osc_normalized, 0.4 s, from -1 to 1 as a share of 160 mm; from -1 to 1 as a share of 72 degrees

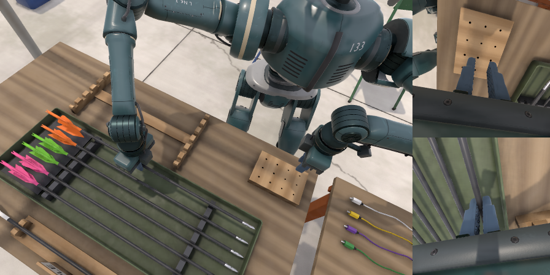R 421 -446 856, 1 1 -100, -95 32 0, 7. L 361 14 950, 0 0 -100, 95 -30 0, 20. Base. Camera 664 -260 1517, -50 -1 -87, -17 98 9

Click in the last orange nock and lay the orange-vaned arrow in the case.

[0.010, 0.011, -0.050, -0.001, 0.005, 0.004, 1.00, 0.000, 0.000, 0.000, 0.000, 0.000, 0.000, 0.63, 0.000, 0.000, 0.000]
